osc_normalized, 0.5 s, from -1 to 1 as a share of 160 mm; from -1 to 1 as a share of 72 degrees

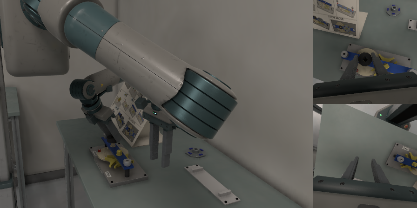R 353 -270 161, 0 0 -100, -21 98 0, 46. L 312 72 103, 49 22 -84, 41 -91 0, 46. Base. Camera -20 -1011 592, 41 86 -30, 91 -42 4

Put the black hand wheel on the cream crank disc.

[0.001, -0.002, -0.001, 0.000, 0.000, 0.000, 0.29, 0.002, 0.006, -0.030, 0.000, 0.001, 0.014, 0.44, 0.000, 0.000, 0.000]
